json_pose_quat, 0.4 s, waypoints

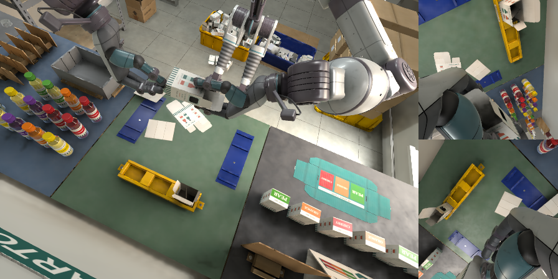R 772 -66 313, -15 95 -28, 7 -27 -96, 8, tips 22 46 151, 30 72 153, 6 76 153. L 750 39 322, 18 -98 9, 1 9 100, 38, tips 22 -28 153, 30 -86 155, 6 -87 154. Base. Camera 1068 157 711, -46 -9 -88, -41 91 12
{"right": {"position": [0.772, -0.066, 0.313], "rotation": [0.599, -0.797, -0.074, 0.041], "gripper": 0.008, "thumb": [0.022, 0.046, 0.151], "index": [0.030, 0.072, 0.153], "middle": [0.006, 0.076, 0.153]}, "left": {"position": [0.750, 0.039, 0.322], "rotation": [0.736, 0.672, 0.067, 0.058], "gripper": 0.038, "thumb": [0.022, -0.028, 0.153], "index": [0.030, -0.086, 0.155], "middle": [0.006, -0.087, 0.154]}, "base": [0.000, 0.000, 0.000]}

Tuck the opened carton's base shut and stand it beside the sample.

{"right": {"position": [0.771, -0.063, 0.312], "rotation": [0.628, -0.774, -0.074, 0.041], "gripper": 0.019, "thumb": [0.021, 0.038, 0.153], "index": [0.030, 0.078, 0.155], "middle": [0.006, 0.077, 0.154]}, "left": {"position": [0.751, 0.039, 0.322], "rotation": [0.734, 0.673, 0.064, 0.062], "gripper": 0.023, "thumb": [0.022, -0.035, 0.152], "index": [0.030, -0.080, 0.154], "middle": [0.006, -0.084, 0.154]}}
